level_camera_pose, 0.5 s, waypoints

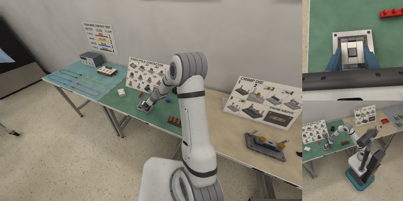R -54 636 576, -56 79 27, 43 -1 90, 43. Base. Head 9 46. Camera 687, 0 72 69, 100 0 0
R487659394444579527543499590043 B500500500 E500500

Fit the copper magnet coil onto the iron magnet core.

R487659394444579526543500590056
